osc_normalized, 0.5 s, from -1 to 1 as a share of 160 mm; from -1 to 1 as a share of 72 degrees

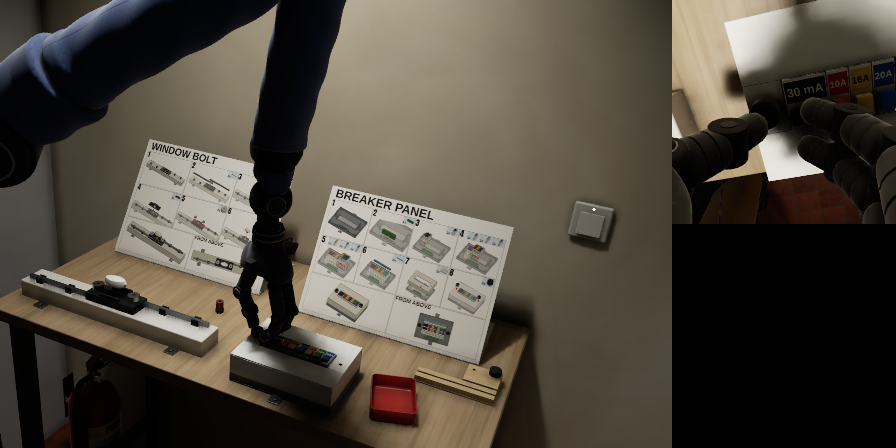R 194 -651 102, 2 1 -100, -72 -70 -2, 22, tips 0 -23 176, 15 21 179, -15 22 178. Base. Camera -966 -582 829, 90 -15 -40, -12 -99 9

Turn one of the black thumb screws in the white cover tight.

[-0.025, 0.092, -0.003, 0.010, -0.005, -0.709, 0.70, 0.000, 0.000, 0.000, 0.000, 0.000, 0.000, 0.000, 0.000, 0.000, 0.000, 0.000, 0.000]
